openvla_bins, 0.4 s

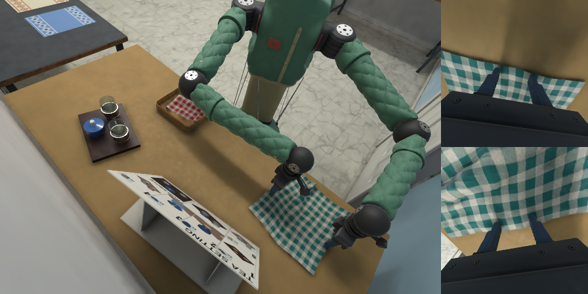R 232 160 898, -12 57 82, -78 45 -43, 56. L 406 326 807, -12 57 82, -70 53 -47, 56. Base. Camera 1618, 12 -57 -81

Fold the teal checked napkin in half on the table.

126 134 136 128 128 128 130 127 133 137 128 128 128 132 128 128 128
